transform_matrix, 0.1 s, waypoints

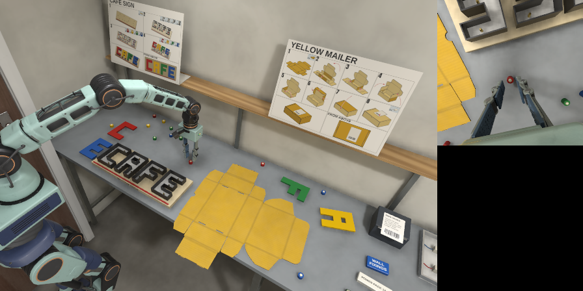R 629 -253 834, -2 0 -100, 0 100 0, 33. Base. Camera -151 -836 1760, 66 36 -66, 52 -85 5
matrix: -1.000 -0.003 -0.017 0.629 -0.003 1.000 0.005 -0.253 0.017 0.005 -1.000 0.834; gripper: 0.033
base: 0.000 0.000 0.000

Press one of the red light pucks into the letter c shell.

matrix: -1.000 -0.003 -0.005 0.630 -0.003 1.000 0.000 -0.253 0.005 0.000 -1.000 0.831
